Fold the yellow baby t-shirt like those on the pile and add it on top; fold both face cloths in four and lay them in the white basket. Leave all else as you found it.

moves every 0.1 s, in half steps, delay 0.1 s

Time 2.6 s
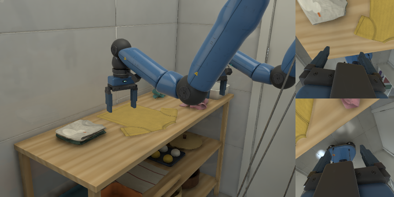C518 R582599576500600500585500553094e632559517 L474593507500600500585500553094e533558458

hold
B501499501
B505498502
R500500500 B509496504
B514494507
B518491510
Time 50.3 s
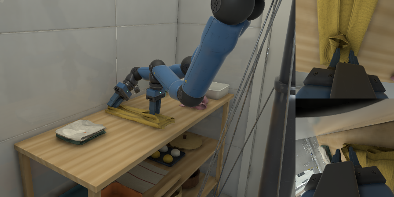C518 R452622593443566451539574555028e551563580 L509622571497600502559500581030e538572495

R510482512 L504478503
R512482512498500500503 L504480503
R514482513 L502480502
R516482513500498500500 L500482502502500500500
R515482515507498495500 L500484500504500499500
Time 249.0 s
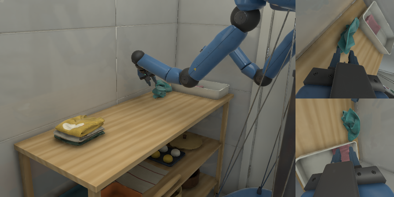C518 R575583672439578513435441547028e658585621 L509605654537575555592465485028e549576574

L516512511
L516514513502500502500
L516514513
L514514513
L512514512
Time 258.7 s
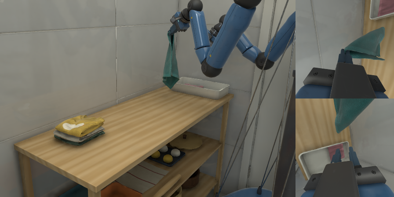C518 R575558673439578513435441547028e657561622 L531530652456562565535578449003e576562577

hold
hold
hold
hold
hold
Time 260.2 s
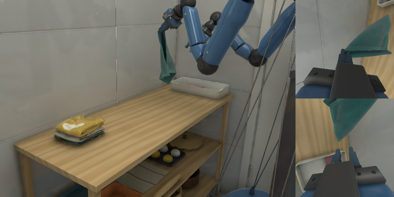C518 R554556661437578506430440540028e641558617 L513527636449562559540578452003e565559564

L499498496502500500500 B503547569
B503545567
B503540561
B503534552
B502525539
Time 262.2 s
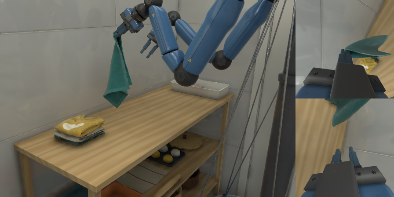C518 R494556605439578486421441515028e591557594 L463528568432562540553579469003e537559518

hold
hold
hold
hold
hold
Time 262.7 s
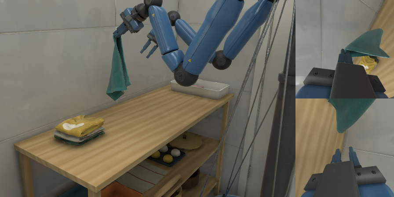C518 R494556605439578486421441515028e591557594 L463528568432562540553579469003e537559518

hold
hold
hold
hold
hold
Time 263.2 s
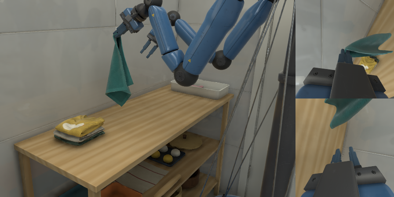C518 R494556605439578486421441515028e591557594 L463528568432562540553579469003e537559518

hold
hold
hold
hold
hold
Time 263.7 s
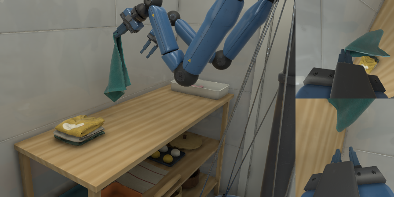C518 R494556605439578486421441515028e591557594 L463528568432562540553579469003e537559518

hold
hold
hold
hold
hold
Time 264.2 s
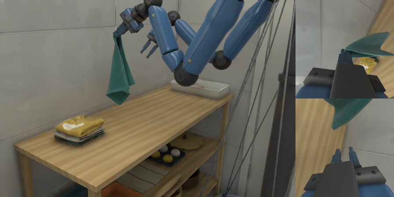C518 R494556605439578486421441515028e591557594 L463528568432562540553579469003e537559518

hold
hold
hold
hold
hold
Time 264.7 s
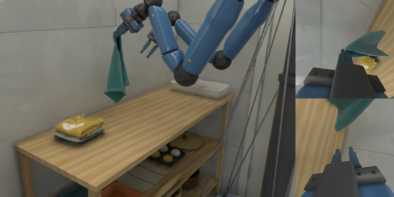C518 R494556605439578486421441515028e591557594 L463528568432562540553579469003e537559518

hold
hold
hold
hold
hold
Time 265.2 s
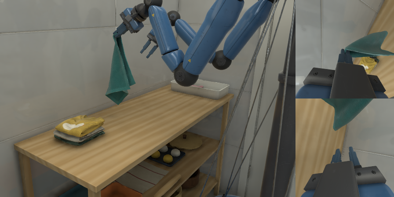C518 R494556605439578486421441515028e591557594 L463528568432562540553579469003e537559518

hold
hold
hold
hold
hold
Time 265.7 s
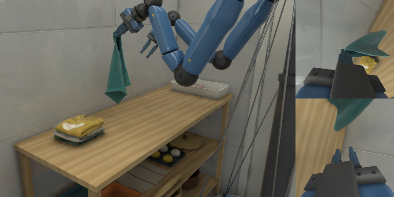C518 R494556605439578486421441515028e591557594 L463528568432562540553579469003e537559518

hold
hold
hold
hold
hold
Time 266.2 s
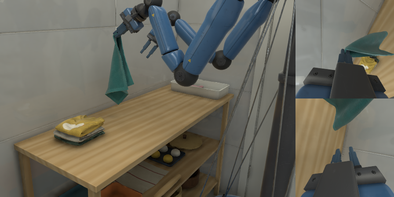C518 R494556605439578486421441515028e591557594 L463528568432562540553579469003e537559518

hold
hold
hold
hold
hold
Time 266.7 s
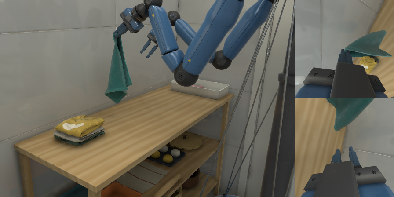C518 R494556605439578486421441515028e591557594 L463528568432562540553579469003e537559518

hold
hold
hold
hold
hold
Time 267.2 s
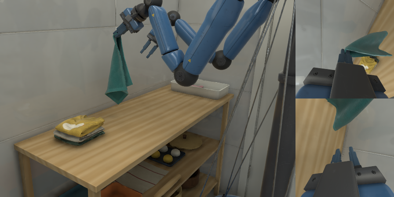C518 R494556605439578486421441515028e591557594 L463528568432562540553579469003e537559518

hold
hold
hold
hold
hold
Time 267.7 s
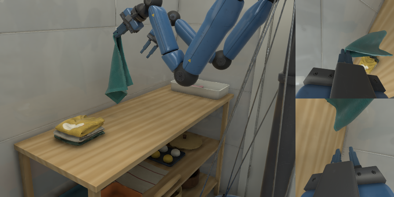C518 R494556605439578486421441515028e591557594 L463528568432562540553579469003e537559518

hold
hold
hold
hold
hold
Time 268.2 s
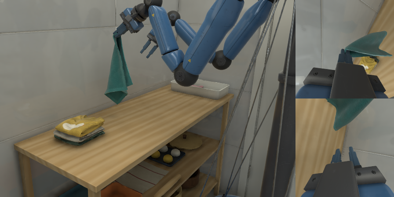C518 R494556605439578486421441515028e591557594 L463528568432562540553579469003e537559518

hold
hold
hold
hold
hold
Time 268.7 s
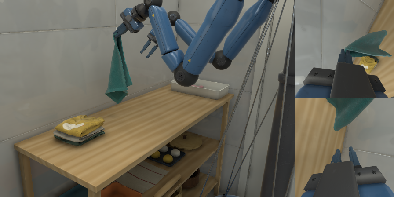C518 R494556605439578486421441515028e591557594 L463528568432562540553579469003e537559518

hold
hold
hold
hold
hold
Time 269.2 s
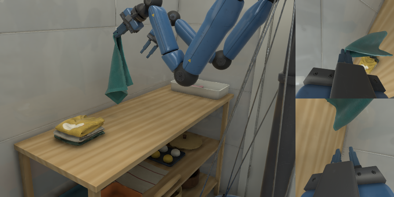C518 R494556605439578486421441515028e591557594 L463528568432562540553579469003e537559518

hold
hold
hold
hold
hold
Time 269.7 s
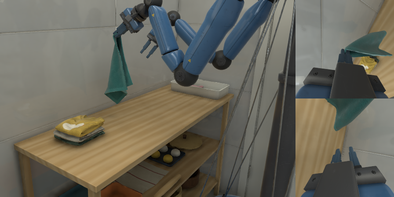C518 R494556605439578486421441515028e591557594 L463528568432562540553579469003e537559518

hold
hold
hold
hold
hold
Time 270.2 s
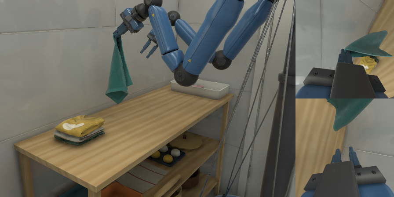C518 R494556605439578486421441515028e591557594 L463528568432562540553579469003e537559518

hold
hold
hold
hold
hold
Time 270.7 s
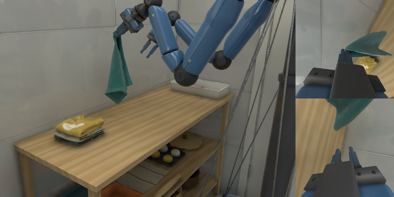C518 R494556605439578486421441515028e591557594 L463528568432562540553579469003e537559518

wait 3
R509502498496504501500 L504500503500498500500
R515504495491510502500 L505500507500496500500
R517506495489512504500 L507498507500496500500
R518506493487510504500 L509498508500496500500
R518508493487512504500 L508498510500494500500
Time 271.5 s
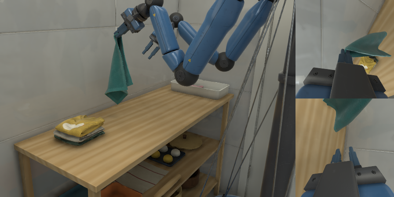C518 R497557604437576485423441524028e595559593 L464528569431562538554579470003e537559519

R520508493487514504500 L506500511502494500500
R520508492487514504500 L506500509502494500500
R520508492485514503500 L508500510500494500500
R520510490483514503500 L510498512500494500500
R520510490483516505497 L512498514500494500500
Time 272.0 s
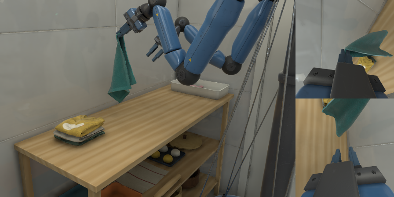C518 R502559602432572483429443542028e603563590 L466528572429562534555579473003e539559521

R518510489483518505500 L512500514500494500500
R518510489481520505500 L512500514500492500500
R519512487481520505500 L510498514500492500500
R519512487480520507500 L512498514500492500500
R516512489479520506500 L512500514500492500500
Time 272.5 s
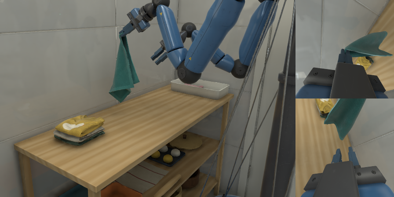C518 R508562599426566484441449563025e614566587 L469528576427562529557579477003e541558525

R516512489479520506500 L513500517500492500500
R514512488479522506500 L513500517500492500500
R510510488479522506500 L511498516502490500500
R506510487479520506500 L511498516502490500500
R507512485479520506500 L512500514500492498500
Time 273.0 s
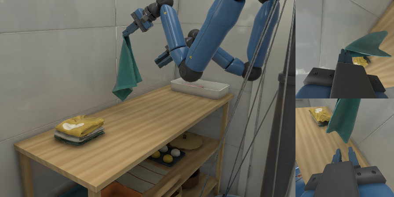C518 R511566596420558487459461583025e625568583 L472528580425561523559579482003e543557529

R505512483481520505500 L512500514500492498500
R501510482481520505500 L512500514500492500500
R499508482483518505500 L510500514500494500500
R499508482483516505500 L510498514500494500500
R497508481483516505500 L508498512500494500500
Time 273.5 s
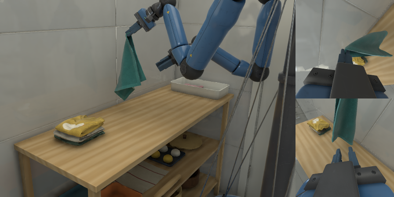C518 R512569591415552492477476594025e633569580 L475528584424562518560579486003e544556533

R497508483485516505500 L508500512500494500500
R497508485487514504500 L508500510500494500500
R497506485487512504500 L508500510502494500500
R495506485487512504500 L506498509502496500500
R495506485489512504500 L506498509500496500500
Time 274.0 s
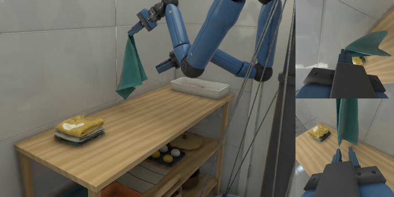C518 R511571587412548497491489599025e637569580 L477528587423562514561579489003e546555536

R494504487489510502500 L507500507500494500500
R496504489489510502500 L505500507
R497502493 L503500505
hold
R500500500500500500500
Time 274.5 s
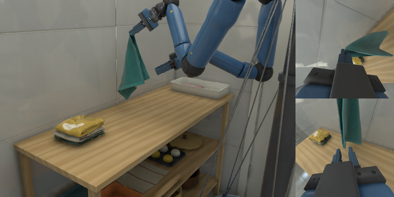C518 R510572584411546501499497600025e638568580 L478528589422562512561579491003e546554538

hold
hold
hold
hold
hold
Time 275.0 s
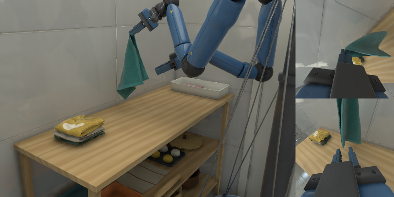C518 R509572584411546501499497600025e638568580 L478528589422562512561579491003e547554537

L500498498
hold
hold
L500500500
hold
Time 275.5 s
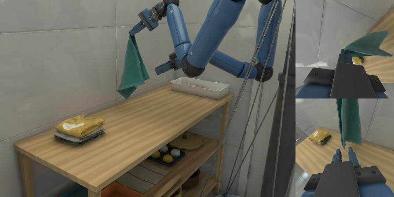C518 R509572584411546501499497600025e638568580 L478528589422562512561579491003e546554537

hold
hold
hold
hold
hold
hold
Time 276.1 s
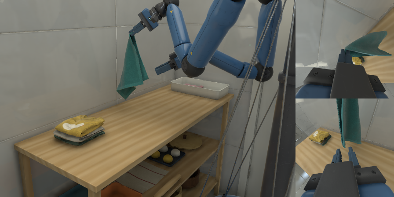C518 R509572584411546501499497600025e638568580 L478528589422562512561579491003e546554537

hold
hold
hold
hold
R494502499
R486504497
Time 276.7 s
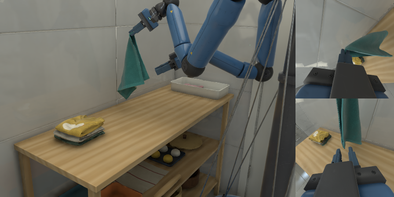C518 R509572584411546501499497600025e638568580 L478528589422562512561579491003e546554537

R482506497
R482506497
R480508498
R478508498
R480508498
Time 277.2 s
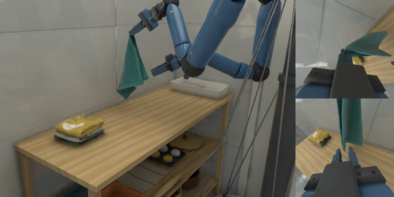C518 R504574583411546501499497600025e634569580 L478528589422562512561579491003e546554537

R480510498
R482510499
R482508499
R486506501
R487506502
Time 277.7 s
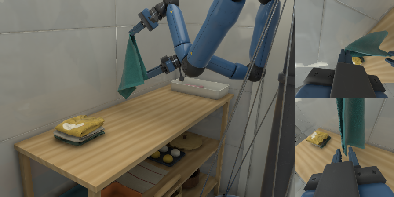C518 R499576583411546501499497600025e629569580 L478528589422562512561579491003e546554537

R490504500
R492504499
R496502499
hold
R502500500500500498475
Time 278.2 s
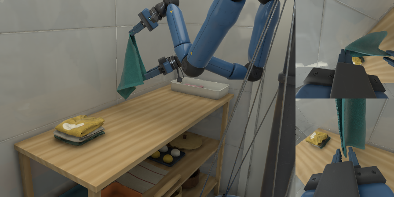C518 R497578583411546501499497600025e627568580 L478528589422562512561579491003e546554537

hold
hold
hold
hold
hold
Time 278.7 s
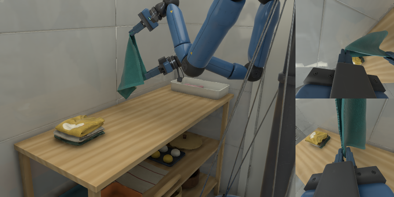C518 R497578583412547501499497600006e627568580 L478528589422562512561579491003e546554537

hold
hold
hold
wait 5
R504498511504498499500 L500502500
R510498520509496496500 L500504500500502498500
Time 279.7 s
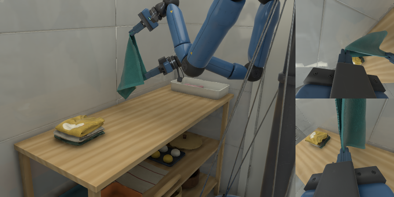C518 R497578583412547501499497600003e627568580 L478528589422562512561579491003e546554537

R514498525511496494500 L500504498500506498500
R513498527511496494500 L500504498500506498500
R513496527514494492500 L500504500500506498500
R513494529514494492500 L500506500498506498500
R513494529514494492500 L500508498498506498500
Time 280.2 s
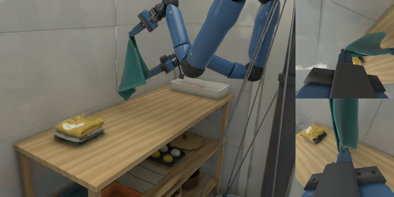C518 R500577590414551502494487599003e627568581 L478529589424563515562578488003e546555536

R515494531516494491500 L500508500500506498500
R514494533518494489500 L500510500501506496500
R515494537518492489500 L500512498501508496500
R515490537518492489500 L500514498498508498500
R515488537520492490500 L500514500498508498500
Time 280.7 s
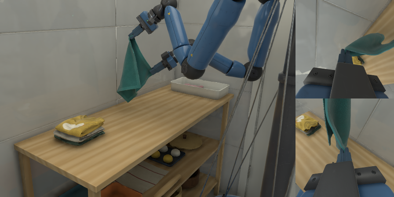C518 R504576599419558505486473595003e626568582 L478532589427565520563576484003e546556533

R515490539522492490500 L500514500501510496500
R515490541523492488500 L502516498501510496500
R513488541521490486500 L502518498499510496500
R511486539521490488500 L500518500499510496500
R511484539523492488500 L498520500499510496500
